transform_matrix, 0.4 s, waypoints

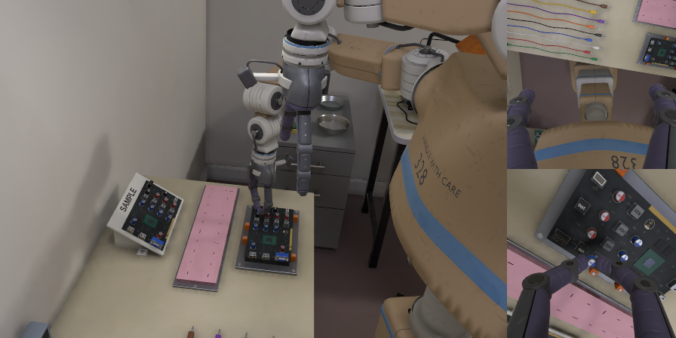R 323 -405 64, 0 0 -100, -37 93 0, 6, tips 0 -11 146, 0 11 146. L 347 8 470, 0 0 -100, 0 -100 0, 126, tips 0 75 146, 0 -74 147. Base. Camera 493 626 848, -12 -83 -54, -99 11 6
right matrix: -0.928 -0.372 0.003 0.323 -0.372 0.928 0.000 -0.405 -0.003 -0.001 -1.000 0.064; gripper: 0.006; thumb: 0.000 -0.011 0.146; index: 0.000 0.011 0.146
left matrix: 1.000 0.000 -0.003 0.347 0.000 -1.000 0.003 0.008 -0.003 -0.003 -1.000 0.470; gripper: 0.126; thumb: 0.000 0.075 0.146; index: 0.000 -0.074 0.147
base: 0.000 0.000 0.000

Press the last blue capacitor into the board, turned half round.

right matrix: -0.882 0.471 0.000 0.283 0.471 0.882 0.004 -0.371 0.002 0.003 -1.000 0.064; gripper: 0.000; thumb: 0.000 -0.006 0.144; index: 0.000 0.002 0.143
left matrix: 1.000 0.000 -0.004 0.347 0.000 -1.000 0.004 0.008 -0.004 -0.004 -1.000 0.470
